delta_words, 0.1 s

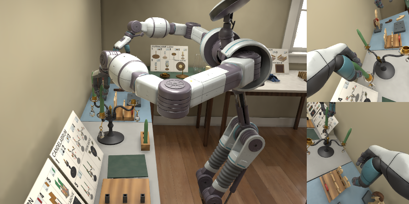R -198 482 1919, 1 100 0, -81 0 -59, 50, tips 21 23 153, 30 93 154, 6 93 155. L -247 531 1398, -3 100 6, 67 6 -74, 13, tips 22 -41 153, 34 -75 156, 9 -72 154. Base. Camera 1653, 2 37 93, 100 -4 0

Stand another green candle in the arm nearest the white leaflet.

R right 0 tipaway 0 open 1t500499500 L down 1 open 1t500500500i500499500m500499500 B500500500
